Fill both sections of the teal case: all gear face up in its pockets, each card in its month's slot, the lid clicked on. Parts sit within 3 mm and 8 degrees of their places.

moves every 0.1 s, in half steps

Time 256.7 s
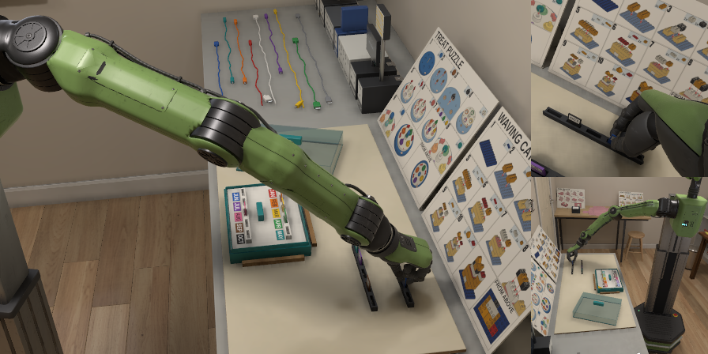C533 R554730512498598521599500511000t515541624i524554625m506554626r490541558e476636495

R497452501r500501498e502452501
R497444501e503446503
R497444501e503446503
R498448499e502450501
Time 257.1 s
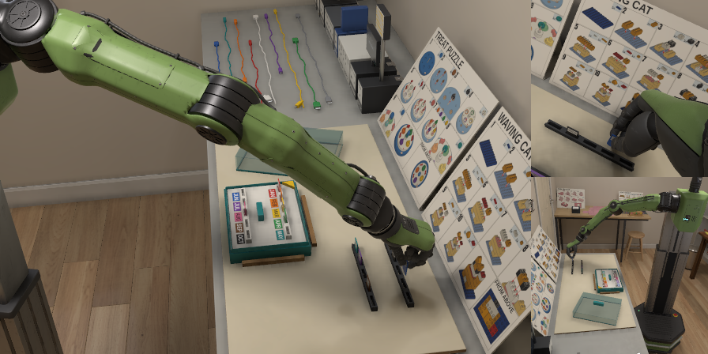C533 R554719513497598520599501511000t515541624i524554625m506554626r490542556e476626495

R496458498e499458497
R496474498e495474496
hold
hold
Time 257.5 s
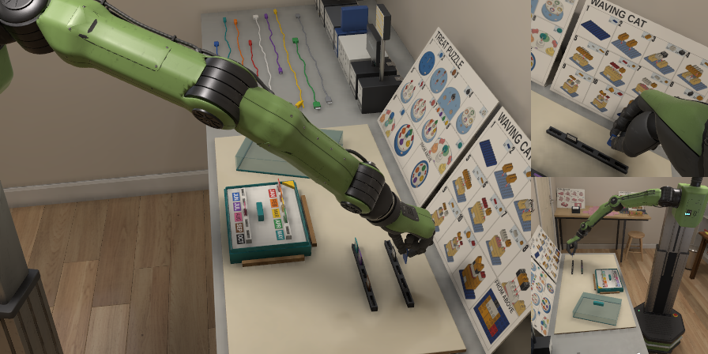C533 R554713512498598521599500511000t515541624i524554625m506554626r490542556e476620495

R502500501
hold
hold
R485510535497496497500
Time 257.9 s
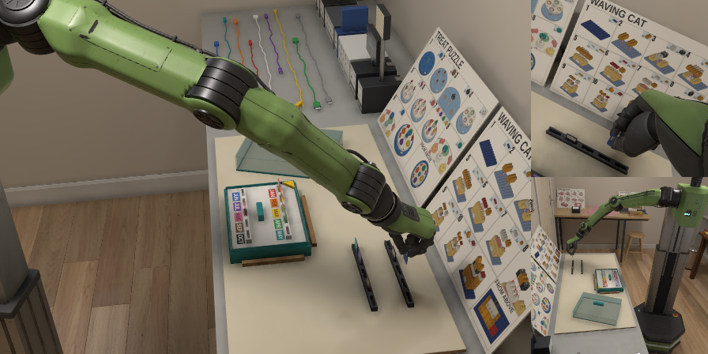C533 R554713512498598521599500511000t515541624i524554625m506554626r490542556e476620495

R470522572495490496500
R459526593494488493500
R454522594493490491500
R449518591494492489500
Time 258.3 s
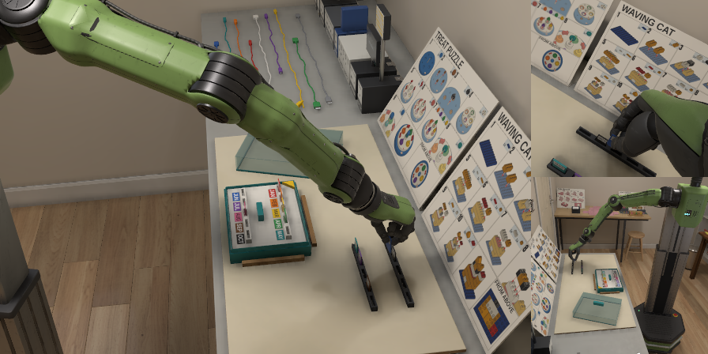C533 R547718529501599516598496518000t515541624i524554625m506554626r490542556e477618497

R444512587496492490500
R439506585498492490500
R433502583498494490500
R428498578499498491500
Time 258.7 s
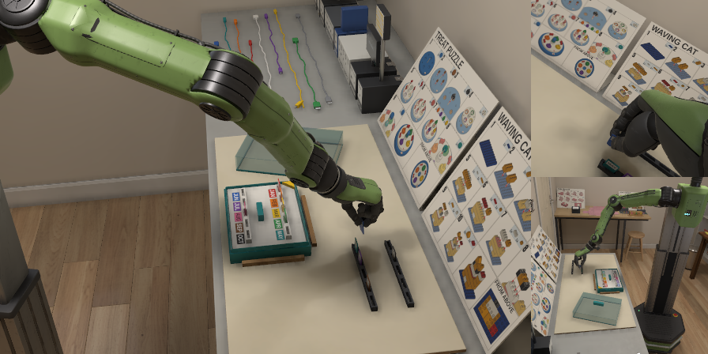C533 R535720547508599513597489523000t515541624i524554625m506554626r490542556e478619499

R424494572502500494500
R420490566504502495500
R417488563
R417484559503504497500
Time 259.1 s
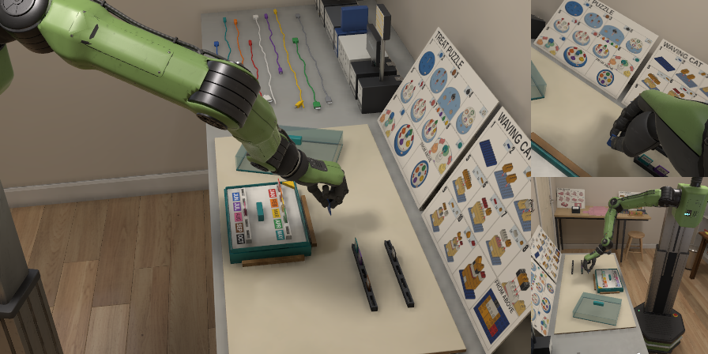C533 R518718562512598515597485521000t515541624i524554625m506554626r490542556e476623498

R416480556503504499500
R415476553504504500500
R414472551506504502500
R412472545505506504500
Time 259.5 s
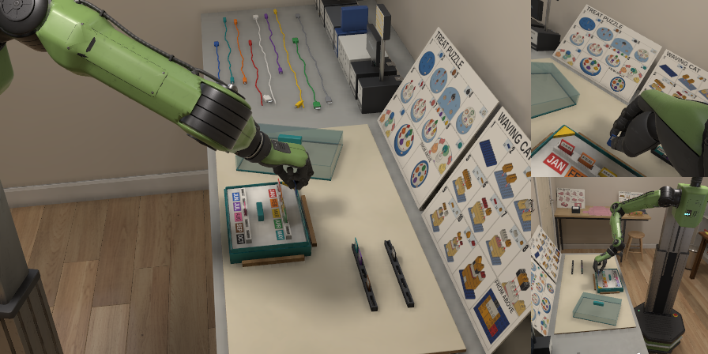C533 R501713573513598517597484518000t515541624i524554625m506554626r490542556e472632497

R411472543504506506500
R408472539504506510500
R411474537505506513500
R425478529504504510500
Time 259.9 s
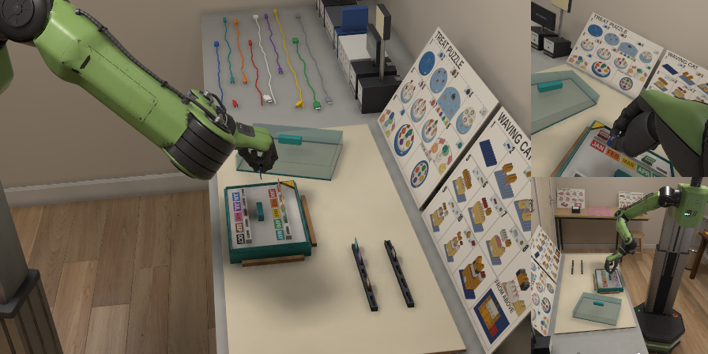C533 R482707582508598520599490513000t515541624i524554625m506554626r490542556e464645497

R443484522502502510500
R465490511
R482496506
R495500502501500503500
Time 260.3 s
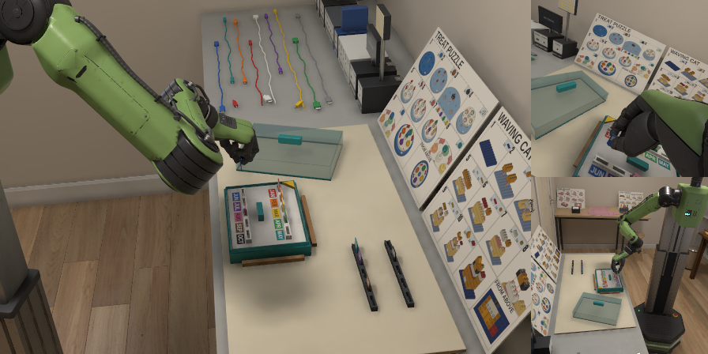C533 R474705585504598521599494512000t515541624i524554625m506554626r490542556e459652499

hold
hold
hold
R500494500498498499500
R503490499499496497500
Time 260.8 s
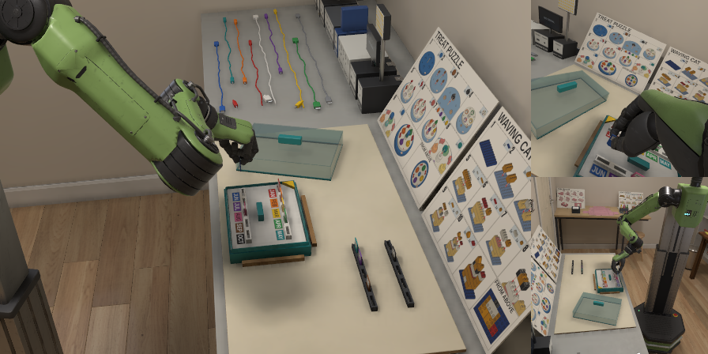C533 R473704585503598521599494512000t515541624i524554625m506554626r490542556e459652499

hold
R500498500
hold
hold
hold
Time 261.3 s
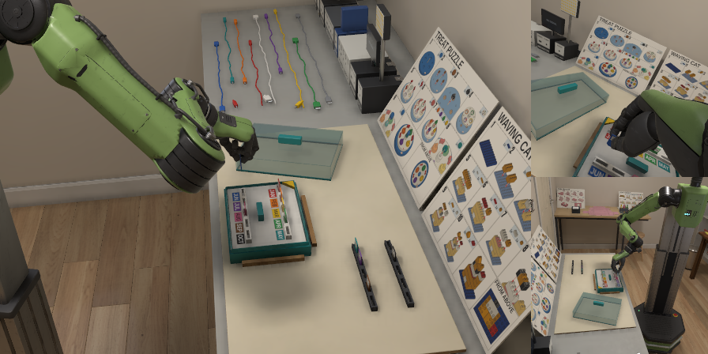C533 R474704585504598521599493513000t515541624i524554625m506554626r490542556e460650498

R500510500e500508500
R500524500e500524500
R498542499e498538499
R498552499e496548498
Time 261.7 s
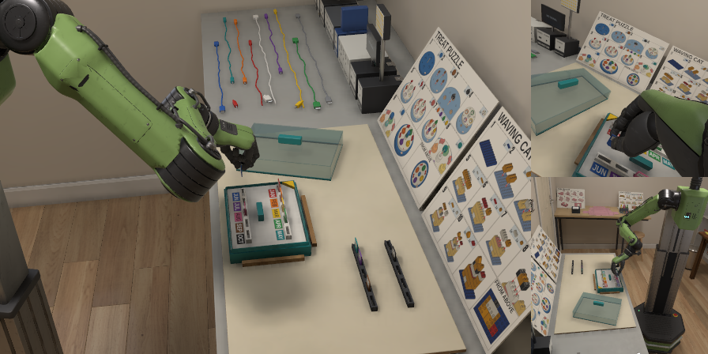C533 R474710585504598521599493513000t515541624i524554625m506554626r490542556e460655498

R500556500e496552498
R499554502t500508497m500494497r500501499e496550500
R497548501e498548499
R497540501e502544501
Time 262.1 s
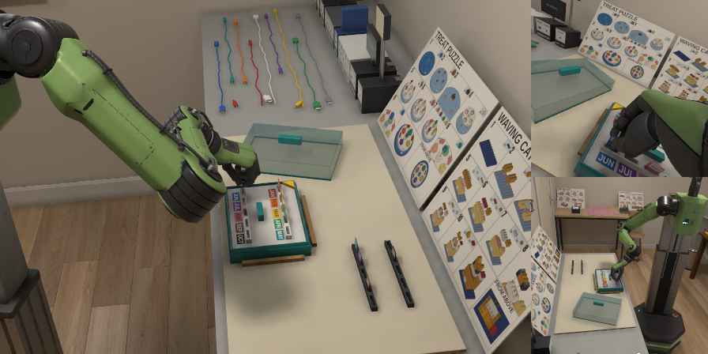C533 R474721585503598521599494513000t515541624i524554625m506553625r490543556e459666498

R498528499e506534500
hold
R500502500
hold
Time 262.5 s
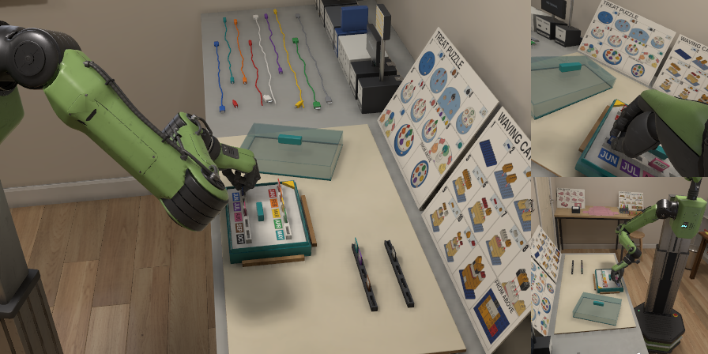C533 R474723585504598521599493513000t515541624i524554625m506553625r490543555e460670498

hold
hold
R500500500
R500492500e500490500
R500480500e500478500
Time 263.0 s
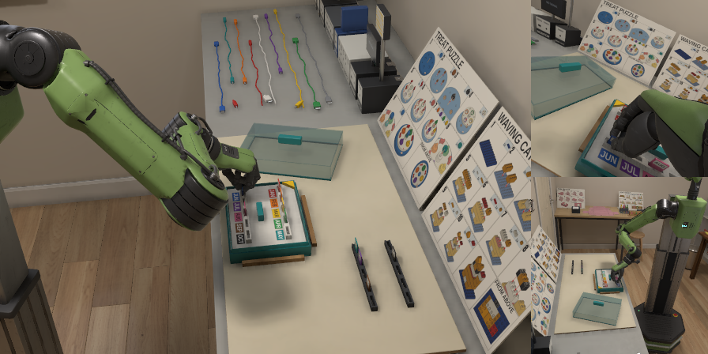C533 R474722585504598521599493513000t515541624i524554625m506553625r490543555e460669498

R500472500e500472500
R500480500e500478500
hold
hold
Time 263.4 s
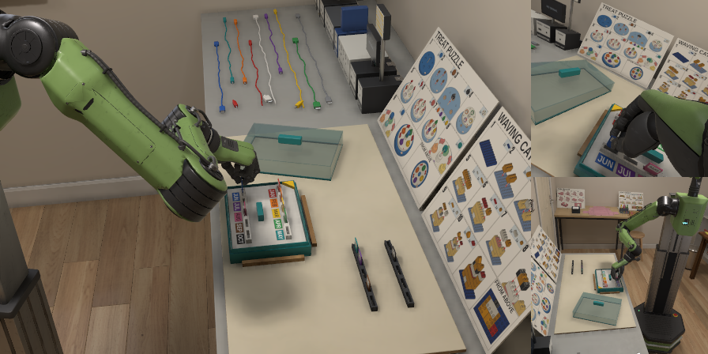C533 R474718585504598521599493513000t515541624i524554625m506553625r490543555e460665498

hold
hold
hold
R500508500502500501500
R500518500501498503500
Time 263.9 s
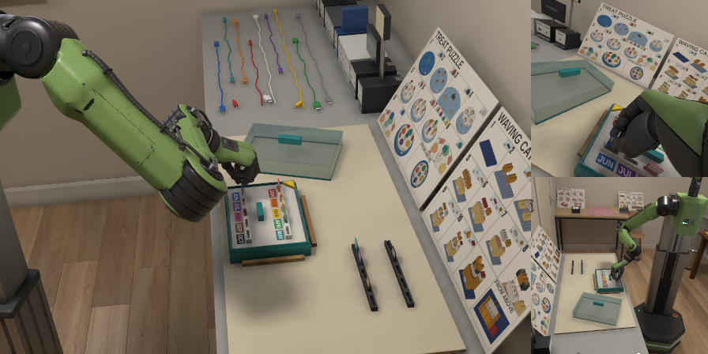C533 R474719585503598521599494513000t515541624i524554625m506553625r490543555e460665498

R500520500501498503500
R500514500501500503500
R500508500
Rt501510497m500496498
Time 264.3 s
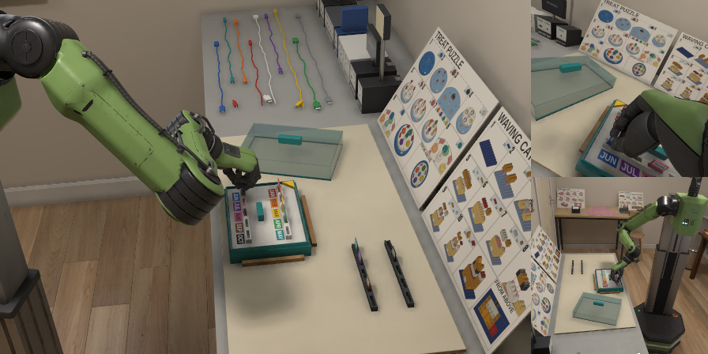C533 R474722585501598522599495514000t515541624i524554625m506553625r490543555e459666498

hold
hold
Rt501505498i499498499m500498499
Rt500499500i500499500m500499500
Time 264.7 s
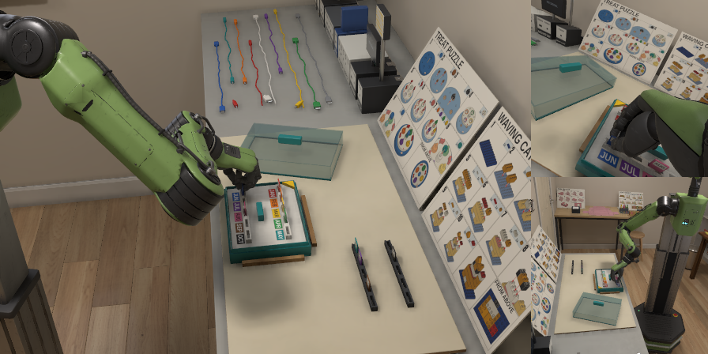C533 R474722585501598522599496514000t515541624i524554625m507554625r490543555e459666498

Rt500498500i500501500m500501500
Rt500497500i500503500m500503500
Rt500497500i500504500m500504500
Rt500494500i500506500m500507500r500499502
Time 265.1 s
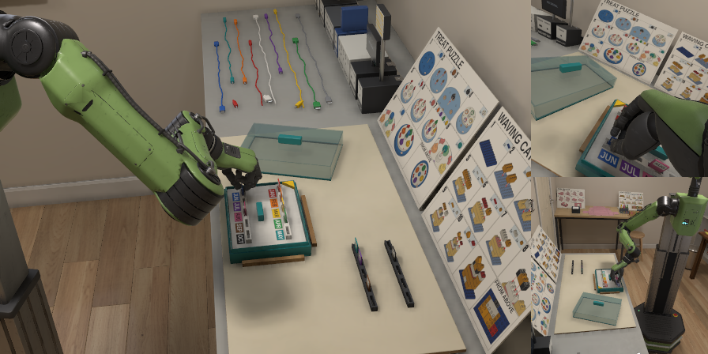C533 R474722585501598522599496514005t515537624i524557625m507556625r490543555e459666498

Rr500499505
Rr500499506
Rm499501500r500499505
Rr500499505
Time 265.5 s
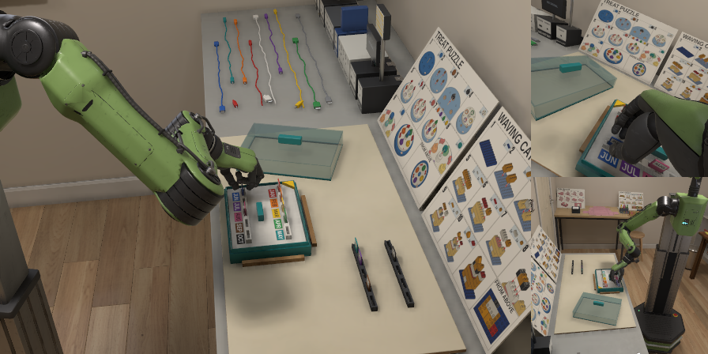C533 R474722585501598522599495514014t515533624i524561625m507562625r490542562e459666498

Rt500499500r500499504
Rr500499503
hold
hold
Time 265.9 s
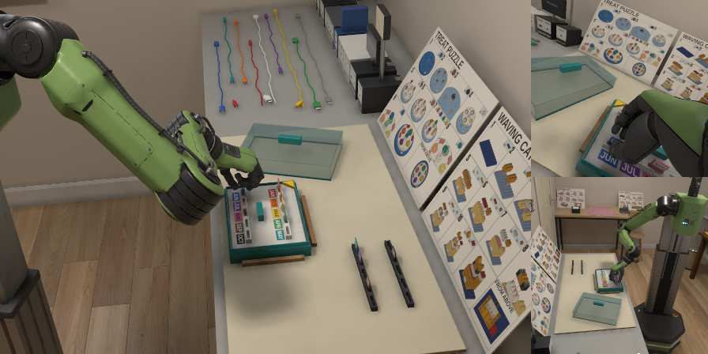C533 R474722585501598522599495514015t515532624i524561625m506562625r490540566e459666498

R500484500501500498500i500501500
R502468501502498494500
R518466503506488492500
R538474507509478489500
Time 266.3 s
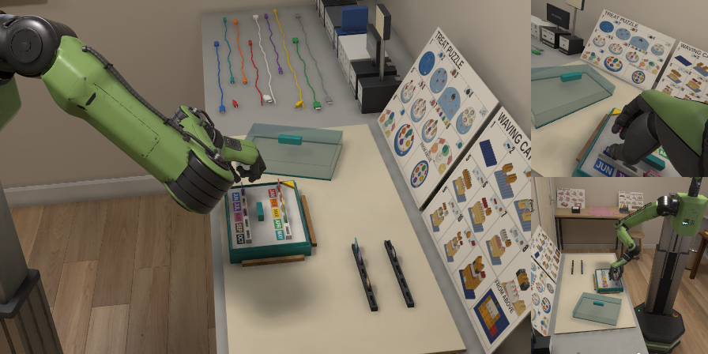C533 R476717586505597525598490519015t515532624i524562625m506562625r490540566e463661497

R567486511507474488500
R590494514505474489500
R601502512502476494500
R604506506499480497500
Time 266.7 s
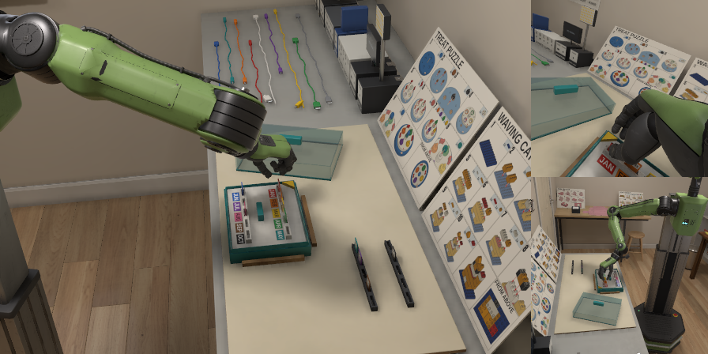C533 R493716588506596529593484534015t515532624i524562625m506562625r490540566e478636503

R603512497495484502500
R602514489493486506500
R598516478491490511500
R590514472489492515500
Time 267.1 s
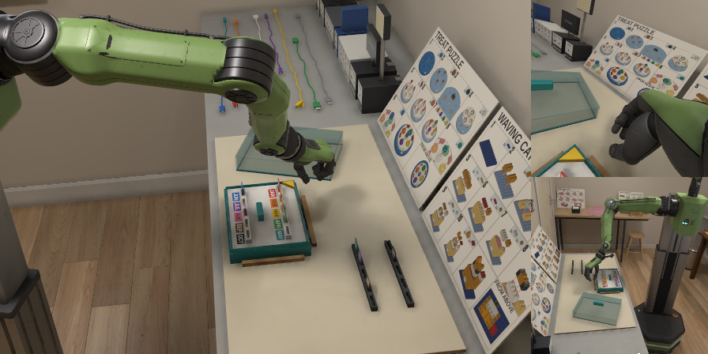C533 R516719584497597524589491545015t515532624i524562625m506562625r490540566e484620515

R572508472490494513500
R553502477492496510500
R530498484493498506500
R514498493
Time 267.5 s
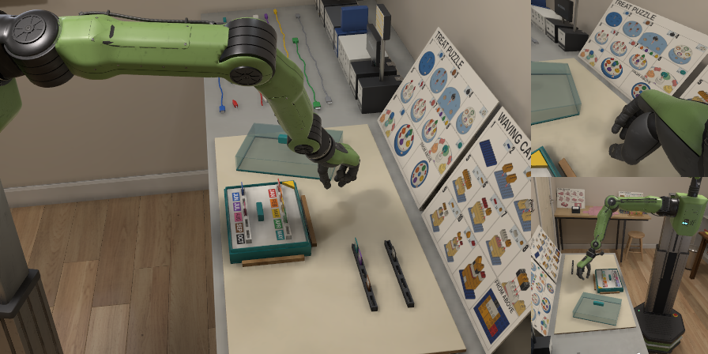C533 R526720580490598519588500547015t515532624i524562625m506562625r490540566e485615522

hold
hold
R498500499500500500500 B500500499
B500500491
R500500500 B500500476
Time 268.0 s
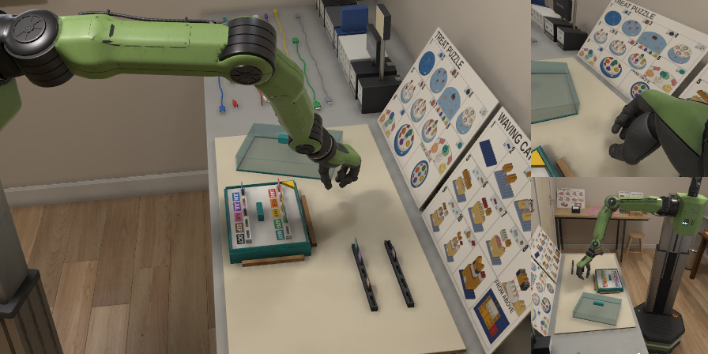C533 R526720579490598518588500547015t515532624i524562625m506562625r490540566e485615521

R501500498 B500500458
B500500444
B500500434
R501500496 B500500429
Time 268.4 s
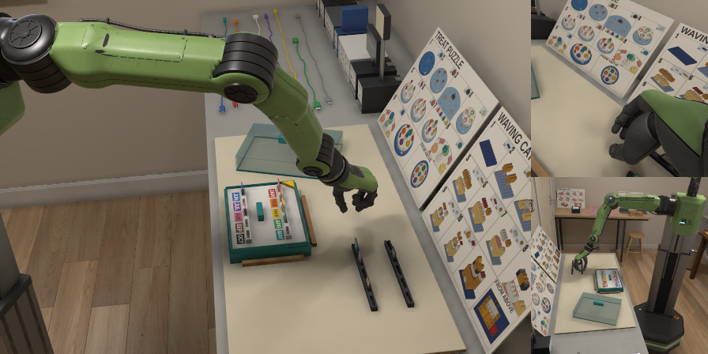C533 R533720557493598519593500536015t515532624i524562625m506562625r490540566e485615502

B500500430
B500500436
B500500447
R500500504 B500500460
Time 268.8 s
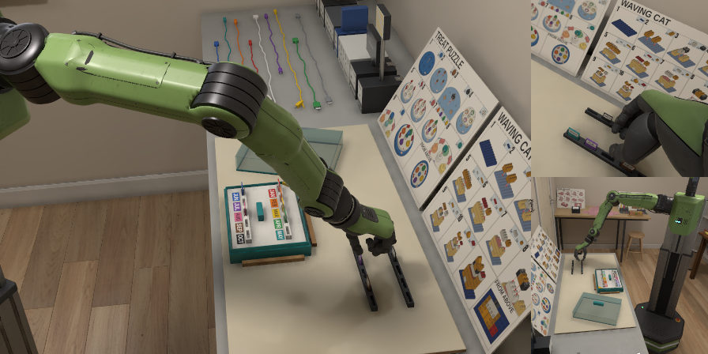C533 R537720518497598521599500515015t515532624i524562625m506562625r490540566e479615478

B500500476
R498500506
R498498506
hold
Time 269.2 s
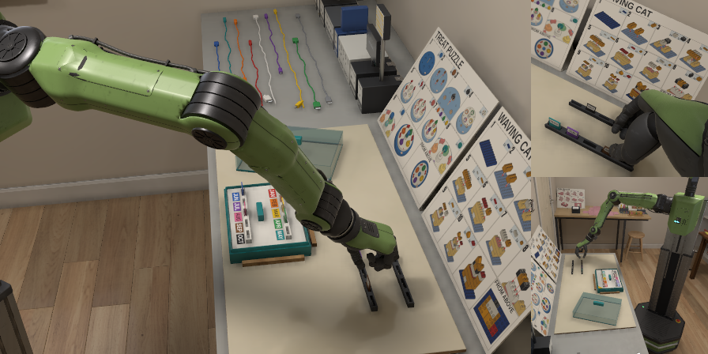C533 R537720511498598521599500511015t515532624i524562625m506562625r490540566e478615473

hold
hold
hold
R500500496
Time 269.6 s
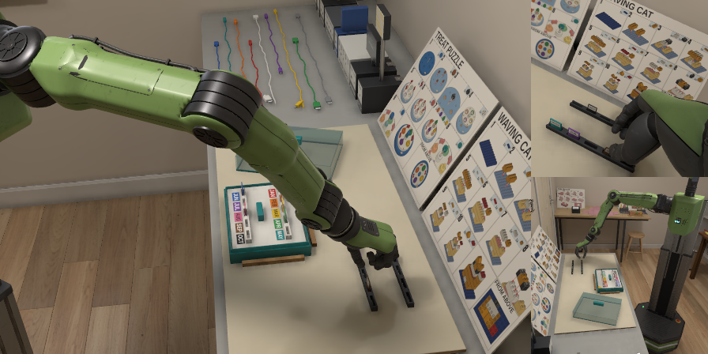C533 R537720511498598521599500511015t515532624i524562625m506562625r490540566e478615473

R500502494
hold
hold
hold
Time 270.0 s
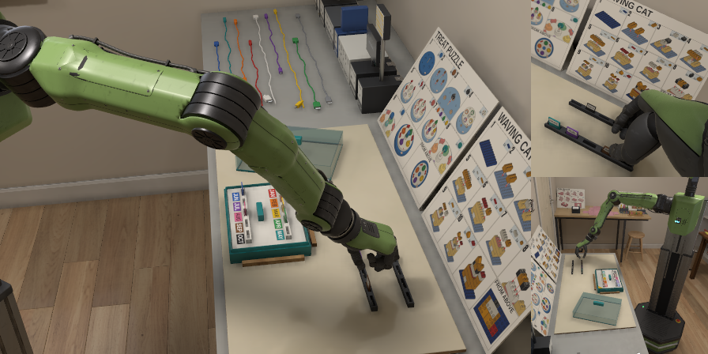C533 R537720511498598521599500511015t515532624i524562625m506562625r490540566e478615473

R500502500
R500510500e500510500
R500526500e500526502
R500540500e500538502
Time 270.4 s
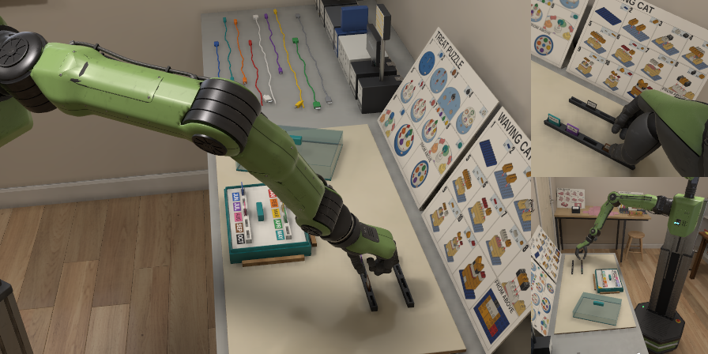C533 R537724510498598521599500511015t515532624i524562625m506562625r490540566e477618473

R500546500e500544502
R500540502e500540502
R500526502e500526502
Re500508500
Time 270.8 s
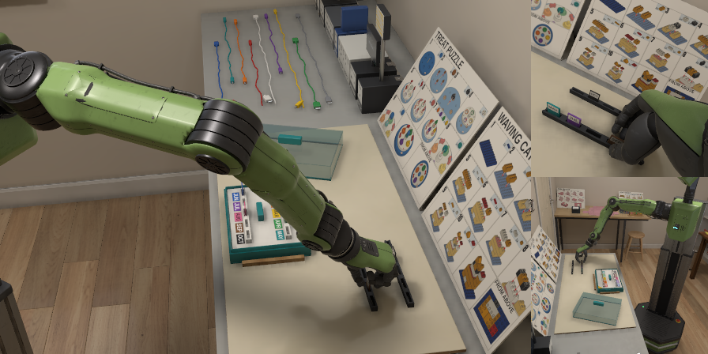C533 R537731511498598521599500511015t515532624i524562625m506562625r490540566e478626473

hold
hold
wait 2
Rt500505500i500496500m500495500
hold
